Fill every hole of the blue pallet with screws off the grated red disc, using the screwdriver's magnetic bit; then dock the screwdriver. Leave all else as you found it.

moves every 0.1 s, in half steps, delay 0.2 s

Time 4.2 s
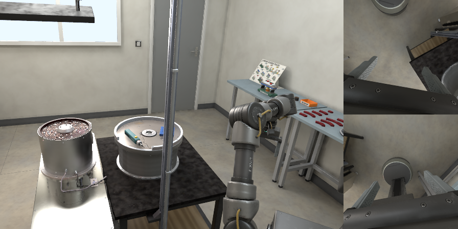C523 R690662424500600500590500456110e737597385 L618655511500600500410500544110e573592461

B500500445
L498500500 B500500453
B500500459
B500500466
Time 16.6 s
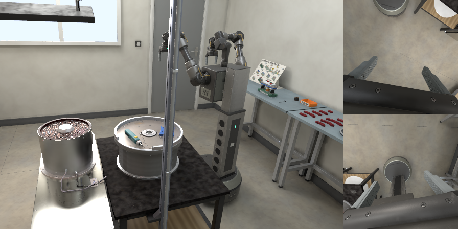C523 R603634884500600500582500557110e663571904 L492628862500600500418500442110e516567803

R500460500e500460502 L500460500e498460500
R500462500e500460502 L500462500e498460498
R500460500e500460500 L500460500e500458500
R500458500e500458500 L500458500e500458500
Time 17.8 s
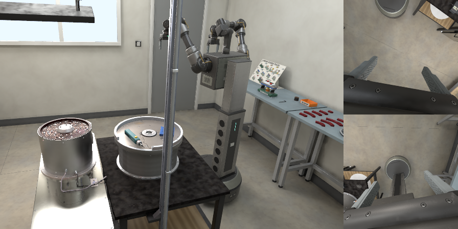C523 R603607884500600500582500557110e662544904 L492601862500600500418500442110e516540802

R500458500e500460500 L500458500e500460500
R500460500e500460500 L500460500e498460500
R500460500e500458500 L500460500e500458500
R500460500e500458500 L500460498e500458500
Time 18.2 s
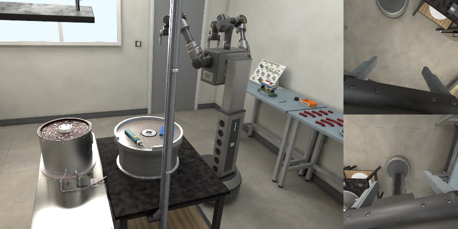C523 R603598884500600500582500557110e662535905 L492592862500600500418500442110e516531803

R500460500e500460500 L500458500e500460500
R500456500e500458500 L500456500e500458500
R500456500e500458500 L502458500e500458500
R500458498e500458500 L502458500e500458500
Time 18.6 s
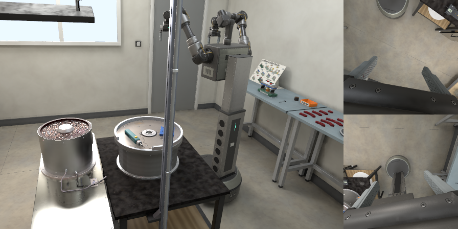C523 R603590884500600500582500557110e662526905 L492583862500600500418500442110e516522803

R500458498e500458500 L500458500e500458500
R500458500e500458500 L500458500e498458500
R500458500e500458500 L500458498e500458500
R500460500e500460500 L500460498e500460500
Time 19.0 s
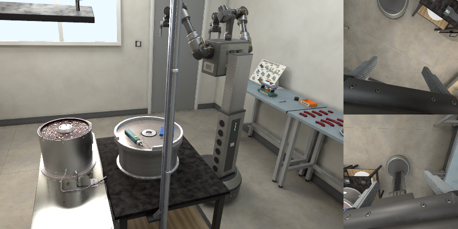C523 R603580884500600500582500557110e662517905 L492574862500600500418500442110e516513803

R500464500e500462502 L500464500e496462498
R500470500e498464506 L500470500e490462496
R502478500e498474508 L500478500e492470496
R500486500e500484504 L498486500e496482498
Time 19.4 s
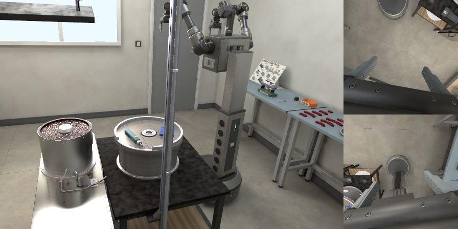C523 R603572884500600500582500557110e662508905 L492566862500600500418500442110e516504802

R500492500 L500492500
hold
hold
hold
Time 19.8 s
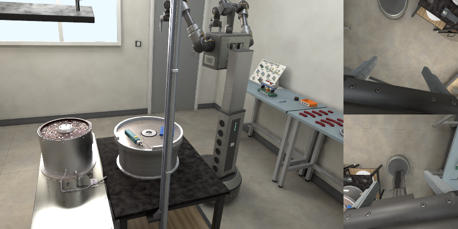C523 R603570884500600500582500557110e662504906 L492563862500600500418500442110e514500802

hold
hold
B502500502
B506500506
B511500511
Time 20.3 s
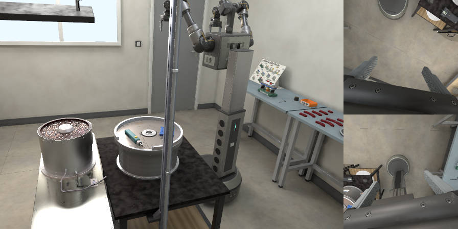C523 R603569884500600500582500557110e662504905 L492563862500600500418500442110e515500802

B516500516
B520500520
B523500523
L496502500 B527501527
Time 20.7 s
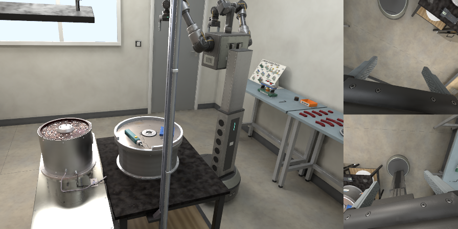C523 R598569887500600500580500560110e656504910 L488563861500600500420500440110e512500802

B531501532
B535501534
R496500500 L496500500 B539501538
B543502542
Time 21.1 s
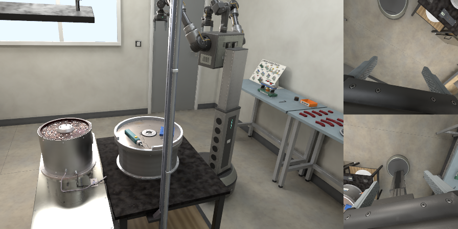C523 R583569894500600500575500566110e639504922 L475563859500600500425500434110e504500802

B546502546
B550502548
B553502551
L498500496 B555503555
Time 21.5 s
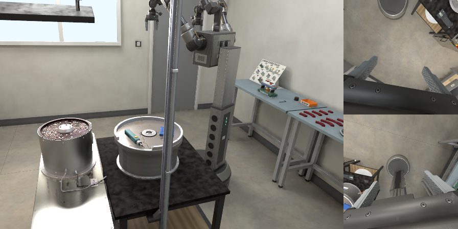C523 R559569902500600500566500575110e611504937 L456563854500600500434500425110e492500801

B558503558
B561503559
B563504561
R498500498 B566504565
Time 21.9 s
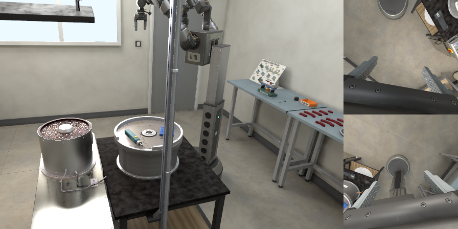C523 R526569908500600500553500585110e571504951 L433563844500600500448500415110e476500797

B567504565
B568504566
B571505570
B572505570
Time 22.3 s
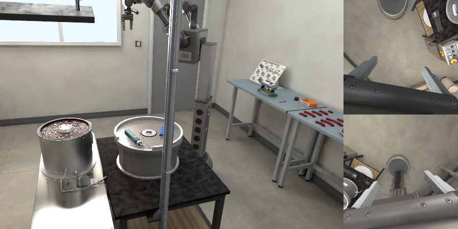C523 R486570908500600500535500594110e523504959 L407563827500600500465500406110e459500790

B572505570
B573505571
B573505571
R502498496 B574505572
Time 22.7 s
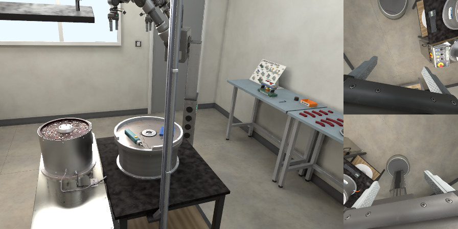C523 R443569899500600500514500599110e468504957 L384563803500600500486500401110e443500778

B573505571
B573505571
L504500496 B573506571
B572506570
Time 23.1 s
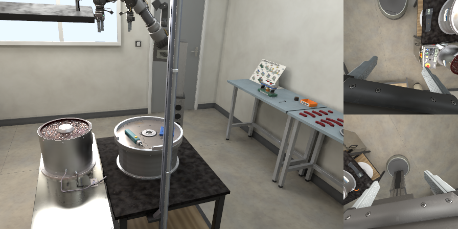C523 R402569881500600500492500600110e414504942 L365563774500600500508500400110e428500762

B571505567
B570505566
B567505565
B566505563
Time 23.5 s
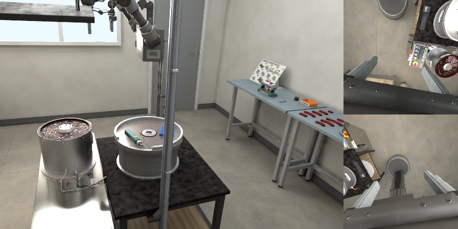C523 R366569854500600500471500596110e364504916 L354563741500600500530500405110e418500744

B565504561
B561504558
B559504557
B556504553
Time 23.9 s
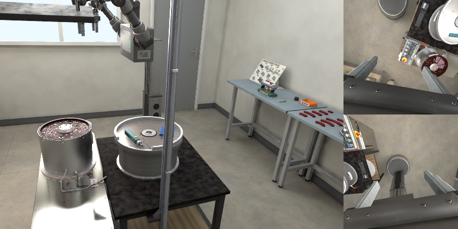C523 R339569823500600500452500588110e325504884 L350563710500600500548500412110e412500726

L504498502 B555503550
B551503546
B548503544
B545502541
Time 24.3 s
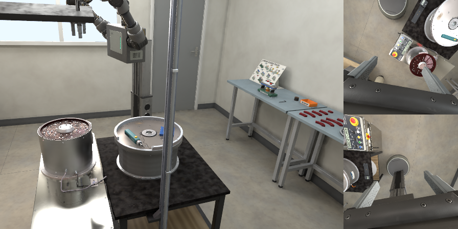C523 R322569792500600500437500578110e297504850 L352563683500600500563500422110e411500709

B541502535
B537502533
R502498504 B533501528
B530501524
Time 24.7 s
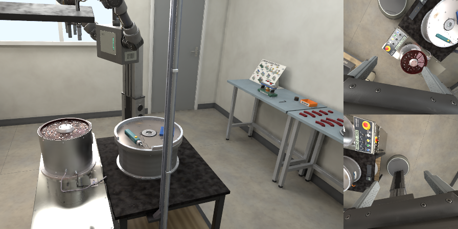C523 R312569765500600500427500568110e279504819 L357563661500600500573500432110e411500696

L500498504 B525501521
B521501517
R502500506 L500498506 B518500513
B514500509
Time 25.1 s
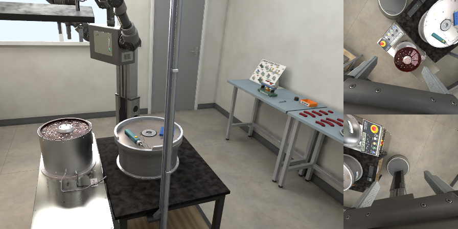C523 R307569747500600500421500561110e270504798 L361563648500600500579500439110e412500687

B509500508
B505500506
B501500507
B500500519
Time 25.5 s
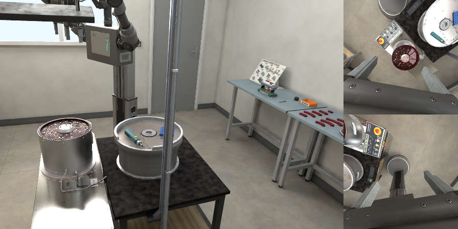C523 R305570739500600500419500559110e266504789 L362563642500600500581500441110e412500683

L504498502 B499500538
B500500553
R508500492 L510502492 B500500558
B500500554
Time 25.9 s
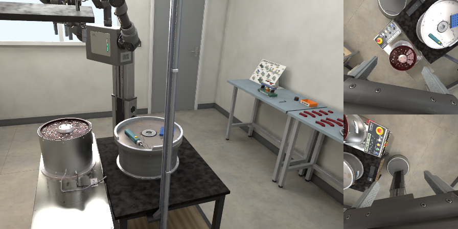C523 R307569736500600500416500554110e266504782 L370563642500600500584500446110e418500684

B499500542
R496498506 L494498506 B500500524
hold
R488500508
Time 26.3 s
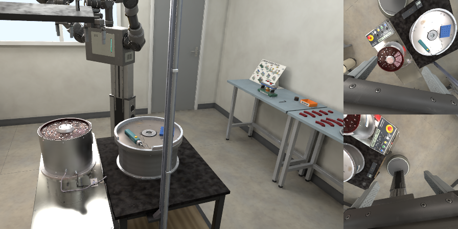C523 R319570722500600500409500541110e269504763 L395564638500600500592500460110e434500690

L490500502
hold
hold
L508500498
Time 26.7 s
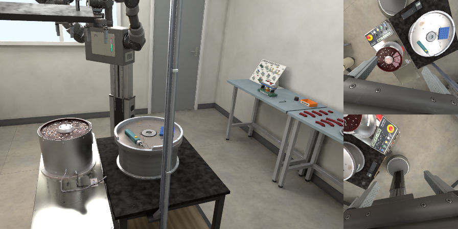C523 R318569723500600500408500539110e269504762 L395563640500600500592500461110e435500691

hold
hold
hold
hold
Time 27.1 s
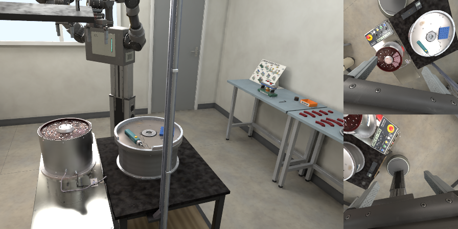C523 R319569722500600500408500539110e269504762 L396563640500600500592500461110e435500691

R502504498504512500460e504496504 L506518490502496502460
R506510498506528498460e508492506 L515540479504492506460e527516479
R508518496510546498460e508488510 L525566465506488510460e545530462
R508524496514560496461e510486510 L531584457508484512460e558552442
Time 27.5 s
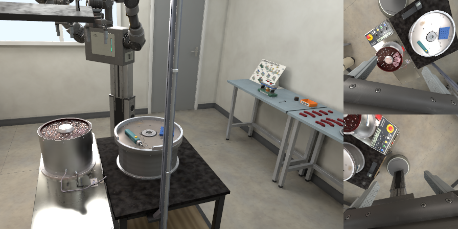C523 R318570723500600501410500543110e270504762 L396564639500600500592501462110e436501690

R506526494518568495500e510492504 L534596453508480512471e564570434
R504526494520572495500e498508488 L538602449506476512500e562574440
R504526492520574497500 L542606451506476508500
R506524492520574497500 L545604456504476506500
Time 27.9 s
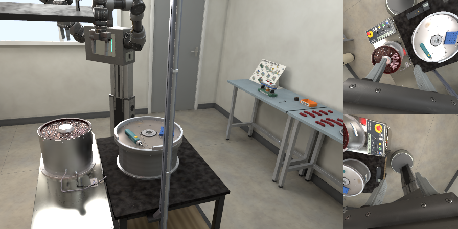C523 R320574722505599510435496576065e272502763 L402581631492599506596510473060e447511679

R504524492520572499500 L549602458502474504500e549580456
R506524492522572501500 L553600462502472502500e545584460
R508522490524574501500 L557602464502472498500
R508522488524572501500 L561604466502472496500e531578473
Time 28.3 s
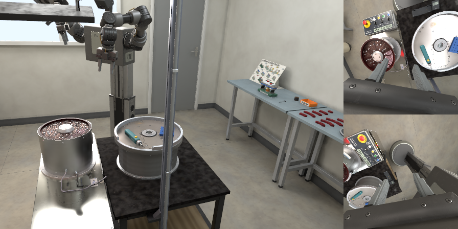C523 R321580720515597520484482597060e268508757 L412604621486599507599515492060e458528668

R504522486526572503500 L563604468502470496500e531578477
R503522484526570503500 L563602470502470494500e525572483
R503520484528570503500 L567600474500470492500e524574485
R501520484530570505500 L569600478498470490500e524574489
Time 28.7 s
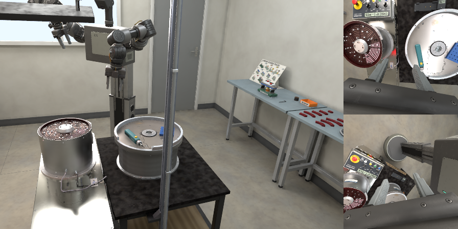C523 R322585717526593527536465586060e264517751 L425627614486599507598513514060e465545662

R501520482530570505500 L571598480498470490500e524576493
R503522482532570505500 L573598482498470488500
R501520480534568505500 L571594484496470488500
R499520478534568507500 L564586486496472490500e512562500
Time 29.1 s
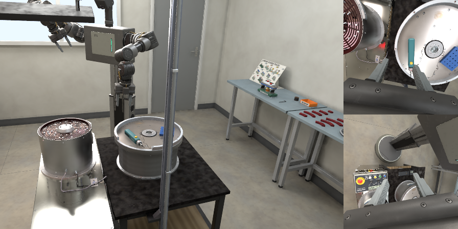C523 R323589713538588530574452546060e258527747 L440649608492600504593506536060e470561660

R497522478536568507500 L552566490496478492500e510552500
R497522478538566505500 L536544495496486494500e508536504
R495520478538566505500 L518520497498492496500e502520502
R493522478538566507500 L506508502e500510500
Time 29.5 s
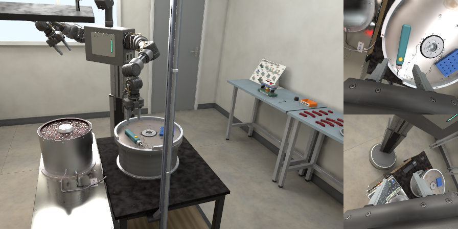C523 R323594709550582530587451491060e254537744 L454668605499600501584500554060e472575659

R493520476540564505500 Le500500500
R493520474542564505500
R491522474542564505500
R491522474542562505500
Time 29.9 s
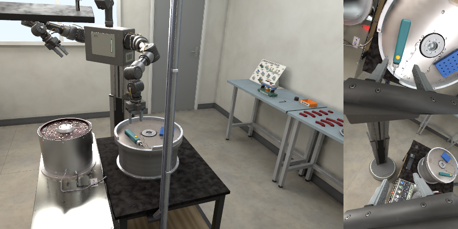C523 R322599703560575526570465438060e250548743 L457670605500600500582500557060e472577659

R491520474544562503500e484538507
R489522472546562502500
R489522472546562502500
R487524474546562502500
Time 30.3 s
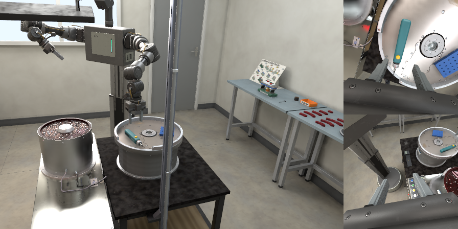C523 R320603698569570519533494406060e246557744 L457670605500600500582500557060e472577659

R487520474546560500500
R485520474546560500500
R485522472546560498500
R485522472548560498500
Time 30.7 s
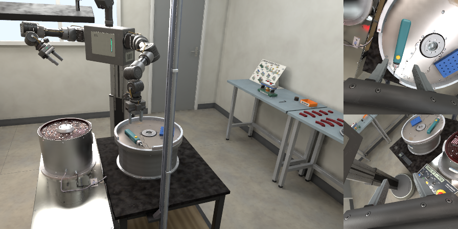C523 R317608692574566510487528405060e244566745 L456670605500600500582500557060e472577659

R485522474548560496500
R487522474548558496500
R485522474548560494500
R485520474548560494500
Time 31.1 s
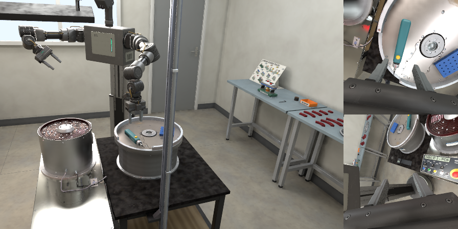C523 R314613686577564499451558435060e242575747 L456670605500600500582500557060e472577659

R485520476546556494500e496520510
R487518478542552495500
R491514482534542495500
R494510488522528495500
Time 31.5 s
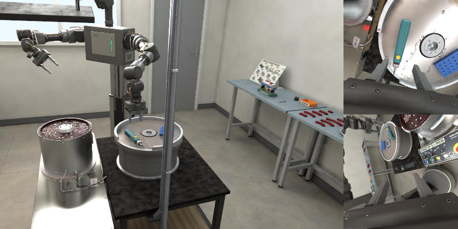C523 R311618680576564488435575485060e241581749 L456670605500600500582500557060e472577659

R496506494512514498500
hold
hold
L496516502
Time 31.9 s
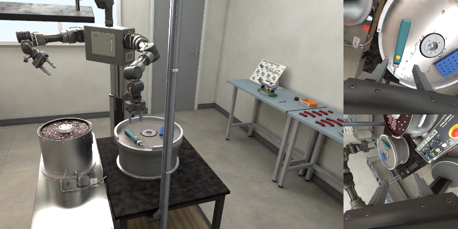C523 R309620677575564483438577514060e241584749 L456670605500600500582500557060e472577659

L492534504
L488554506
L486570508498502500500e492552500
L488582508
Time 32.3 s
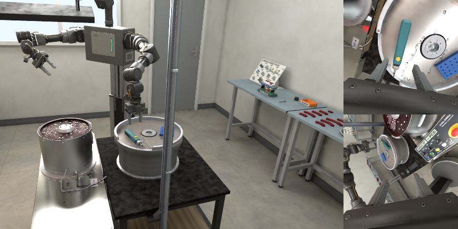C523 R310620677575564483437577515060e241583749 L456674606500600501582499557060e471579659

L490580506
L494568504
L498552502
L500536500
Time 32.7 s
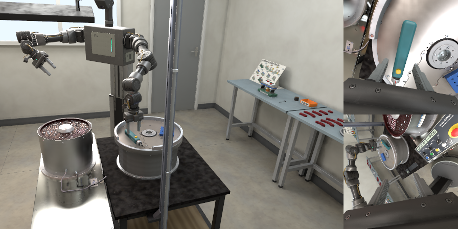C523 R310620677575564483437577514060e241584749 L453690607500600500583500556060e467591659

L500528500500500500460
L502516500500500500460
L500504500500500500460
L500500500
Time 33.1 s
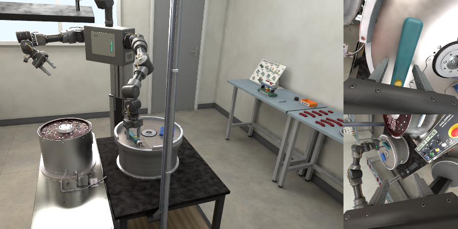C523 R309620677575564483437577514060e241584749 L453700607500600500583500556060e462598660

hold
hold
hold
L500500500500500500460
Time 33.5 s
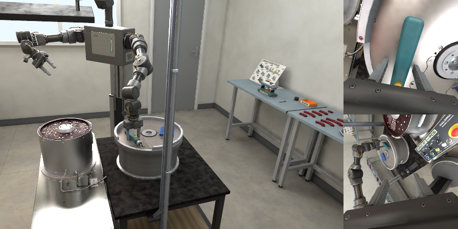C523 R310620677575564483437577514060e241584749 L453700607500600500583500556059e462599660

L500500500500500500466
hold
L500496500
L500476500
R500498500 L498452500500502500500
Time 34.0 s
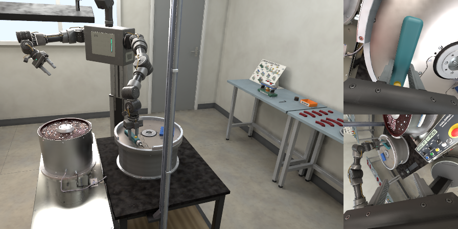C523 R310620677575564483437577514060e241584749 L453700607500600500583500556033e462599660

L490424504500516502500
L480408511498532502500
L468428515498554504500
R500500502 L459460519498570504500
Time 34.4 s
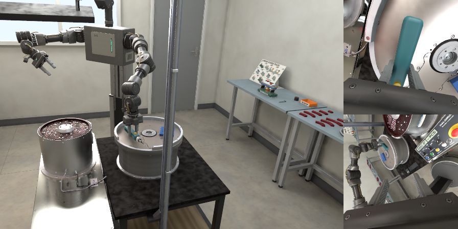C523 R310620677575564483437577514060e241583749 L452692607500600500585500552033e467592659

L455480520498576504500
L455484516496576504500
L455484516496576504500
L455482516494576502500
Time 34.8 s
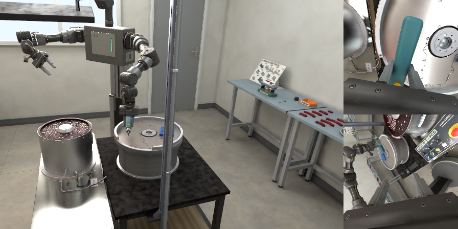C523 R310620677575564483437577514060e241583749 L444681611497600499600503507033e472583660

L453482516492576502500e494478498
L450482514490576504500e494472498
L450484514490576504500
L450484514488576504500
